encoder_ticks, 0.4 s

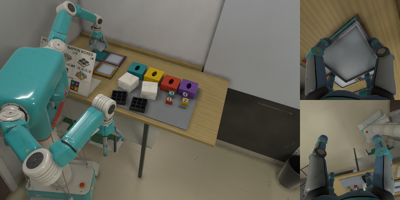R joints 89 69 -60 108 -72 102 143, 416 -260 1135, 0 0 -100, -15 99 0, 126, tips 0 -73 124, 73 0 123, 0 73 123, -72 0 123. L joints 59 114 -112 70 -45 56 32, 169 784 923, -1 0 -100, 13 99 -1, 119, tips 0 65 124, 65 0 123, 0 -67 123, -65 0 123. Torso joints 468. Base. Camera 554 -893 2023, 3 71 -70, 99 5 9
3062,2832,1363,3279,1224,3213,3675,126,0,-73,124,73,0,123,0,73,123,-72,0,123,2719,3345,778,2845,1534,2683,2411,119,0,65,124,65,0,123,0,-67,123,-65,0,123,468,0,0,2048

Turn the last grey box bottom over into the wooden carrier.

3063,2831,1363,3277,1224,3214,3674,126,0,-72,124,72,0,123,0,72,124,-72,0,123,2707,3330,764,2838,1561,2659,2395,105,0,58,126,53,4,125,0,-59,125,-54,4,126,468,0,0,2048
